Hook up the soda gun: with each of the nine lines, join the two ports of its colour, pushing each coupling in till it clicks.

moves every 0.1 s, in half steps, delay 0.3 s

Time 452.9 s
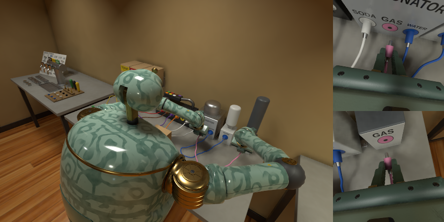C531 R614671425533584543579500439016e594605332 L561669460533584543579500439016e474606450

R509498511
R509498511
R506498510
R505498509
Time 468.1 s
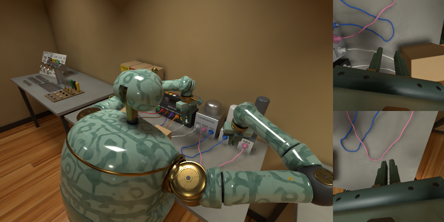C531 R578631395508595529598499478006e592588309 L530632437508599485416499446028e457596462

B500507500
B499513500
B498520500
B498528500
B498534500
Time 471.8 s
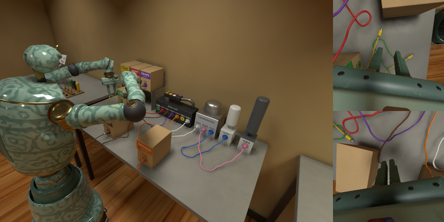C531 R453632477507595529598499478006e466588392 L404632519508599485416499446028e332596544

L501508502499502498500
L505518504496504498500
L510534508495508496500
L514550512492512495500
L519566517489514493500
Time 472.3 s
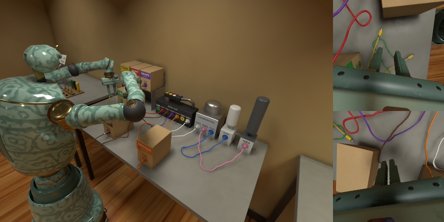C531 R452631477508595529598499478006e466588392 L405633520509598485415499447028e332597544

L523572519488516491500
L520570518489516493500
L515558514490514494500
L510538508494510494500
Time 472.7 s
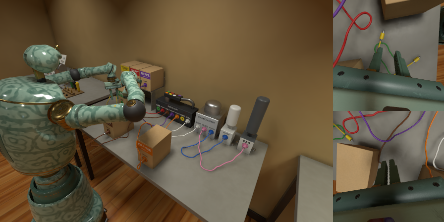C531 R452632477508595529598499478006e466588392 L408643523511597478411499454028e333607544

L506524506498506497500
L504512502499502498500
hold
L499498498
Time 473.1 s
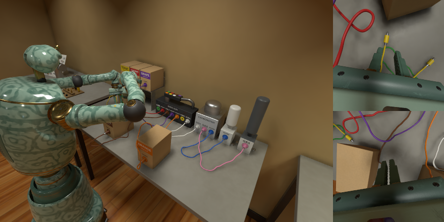C531 R453632477508595529598499478006e466588392 L412656526512594469407500464028e334618542

hold
L499500498
L499508498496498498500
L501518497491498496500
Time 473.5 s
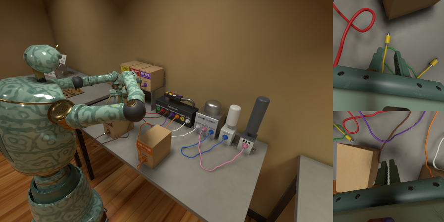C531 R452632477508595529598499478006e466588392 L412658526512594468407500464028e334619541

L502534496485498495500
L507548491483498494500
L508556486485498495500
L508556479490498494500
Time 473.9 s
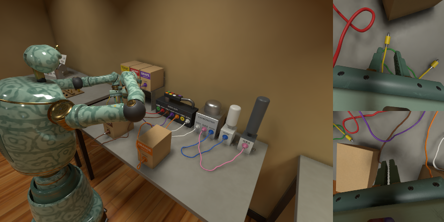C531 R452632477507595529598499478006e466588392 L412660526514593465407500464028e334621541

L508548479
L507542480
L506532483
L504526484
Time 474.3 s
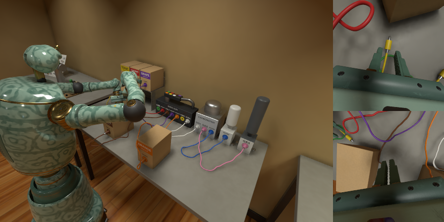C531 R452632477507595529598499478006e466588392 L414671523518588455407500462028e333631539

L503516489
L501510495
hold
L499500498
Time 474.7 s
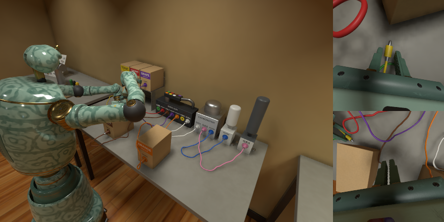C531 R452632477508595529598499478006e466588392 L416679520518588455407500462028e334635536

L499498498500500500472
hold
hold
hold
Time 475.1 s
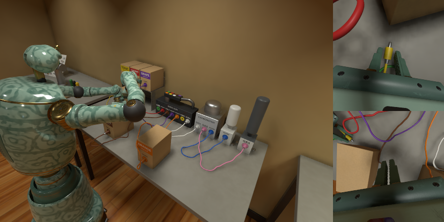C531 R452632477508595529598499478006e466588392 L416681519518588455407500462028e334636535

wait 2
L500498500500500500510
L500498500500500500507
hold
L499500498
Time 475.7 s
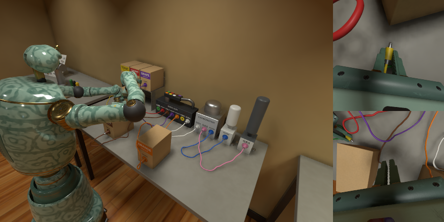C531 R452632477507595529598499478006e466588392 L416681519518588455407500462016e334636535

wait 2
L498498501
L496498505
hold
L499500503
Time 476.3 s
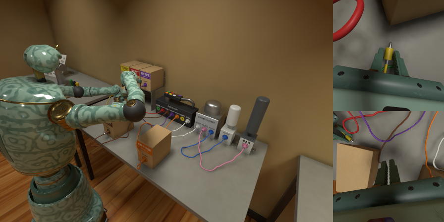C531 R452632477507595529598499478006e466588392 L416681519518587455407500462023e334636535

L500500500500500500477
hold
hold
hold
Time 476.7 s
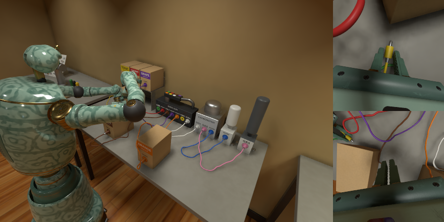C531 R452632477507595529598499478006e466588392 L416681520518587455407500462023e334636535

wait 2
L500490500
L500478500
L498460501503500501500
L498444501
L499430505506494503500
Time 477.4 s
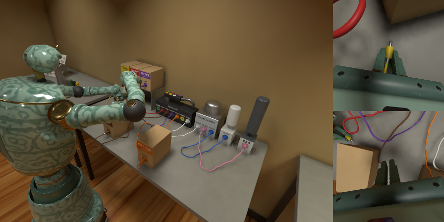C531 R452632477507595529598499478006e466588392 L416679520518588455407500462016e334636535

L496422514509486504500
L493426527510474506500
L488436539509460507500
L486450550510448508500
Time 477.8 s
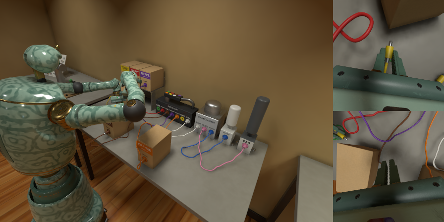C531 R452632477507595529598499478006e466588392 L416667521518590460409500459016e334630538

L485456560510438508500
L483460561508434509500
L481462562505432509500
L479462563505434509500
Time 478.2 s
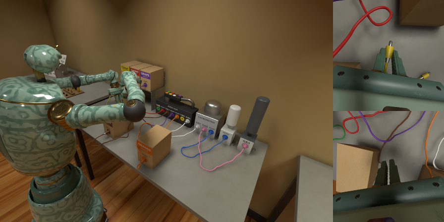C531 R452632477507595529598499478006e466588392 L413654530525593474428500431016e329619544

L480462565503434505500
L481462562502434499500
L482460560501434495500
L483458561502432487500
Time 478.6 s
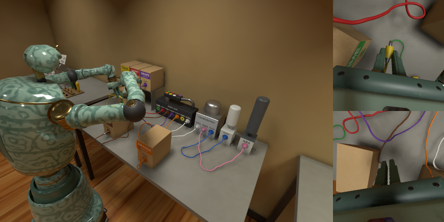C531 R452632477507595529598499478006e466588392 L409645544529595491471500404016e323610548

L483460561503434482500
L481460562506436483500
L482458564509434483500
L484462563511438484500
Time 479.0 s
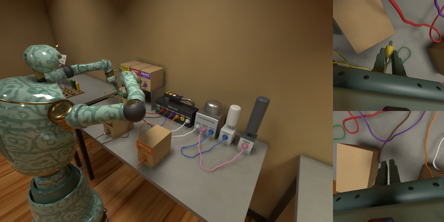C531 R452632477507595529598499478006e466588392 L405637558535593508521500402016e317602551

L486468562512444486500
L495476559510454489500
L507488554508468493500
L516498546505482497500
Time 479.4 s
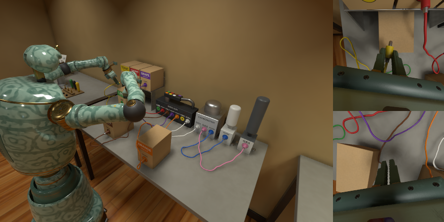C531 R452632477507595529598499478006e466588392 L402628572538587532564500423016e311597552

L521506539502492499500
L517506525502498499500
L511504514
L506502506
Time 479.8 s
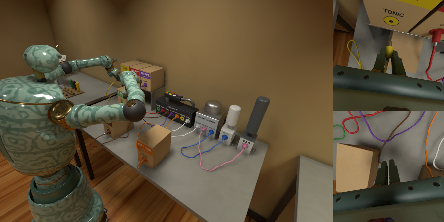C531 R452632477508595529598499478006e466588392 L404627583534584543579500438016e315595551

hold
hold
hold
hold
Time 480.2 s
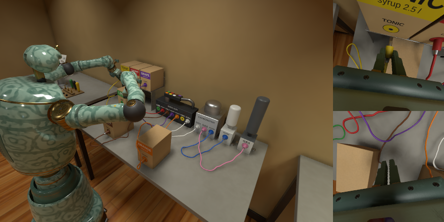C531 R452631477508595529598499478006e466588392 L406628586534583544579500439016e318597550

L500496512
L503494524
L507496524
L510498517
